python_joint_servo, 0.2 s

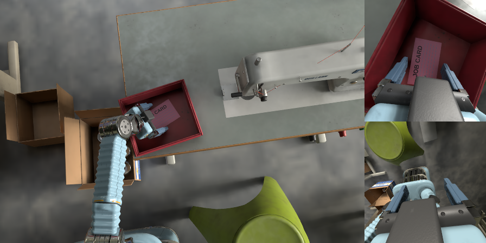R joints -56 18 -48 56 -8 115 6, 425 -202 951, 0 0 -100, 0 -100 0, 94. L joints 102 -11 22 93 31 61 -65, 247 658 786, 49 23 -84, 43 -90 0, 88. Torso joints 236. Camera 305 423 1962, 3 18 -98, 99 -14 0
right.servo_j([-0.985, 0.307, -0.842, 0.976, -0.131, 2.010, 0.108])
right.gripper.move(0.094)
left.servo_j([1.789, -0.193, 0.389, 1.619, 0.539, 1.063, -1.141])
left.gripper.move(0.088)
torso.move(0.236)

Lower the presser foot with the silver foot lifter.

left.servo_j([1.789, -0.193, 0.389, 1.620, 0.538, 1.064, -1.140])
